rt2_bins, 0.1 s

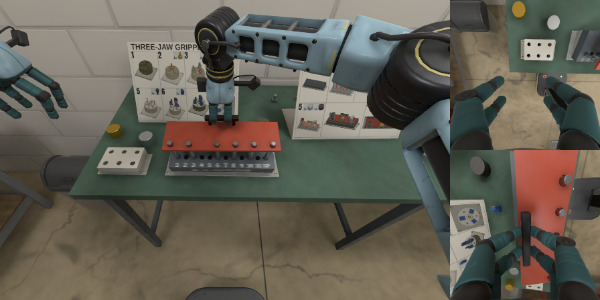R 546 12 203, 13 -1 -99, -99 2 -13, 7, tips 19 -10 129, 19 13 131, -19 13 131, -19 -10 130. L 473 413 289, 1 0 -100, 0 -100 0, 64, tips 18 40 131, 19 -40 131, -19 -40 131, -19 40 131. Base. Head 0 50. Camera 132 2 553, 64 0 -77, 0 -100 0

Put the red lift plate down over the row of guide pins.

0 131 129 118 128 128 128 255 128 128 128 128 128 128 128 128 128 128 128 128 128 128 128 128 128 128 109 128 128 128 128 128 128 128 128 128 128 128 128 128 128 128 128 128
